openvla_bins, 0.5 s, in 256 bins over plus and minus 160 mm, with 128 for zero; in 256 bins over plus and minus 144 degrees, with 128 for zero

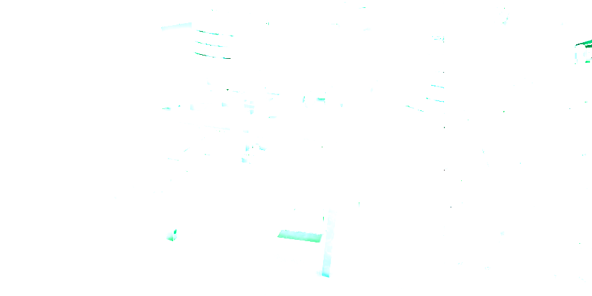R 316 -183 1102, 0 93 36, 79 -22 58, 128. L 62 -21 1023, 0 94 35, -42 32 -85, 128. Base. Camera 403, 1 -93 -36

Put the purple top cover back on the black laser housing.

128 128 128 128 128 128 255 128 137 133 128 128 128 255 128 128 128
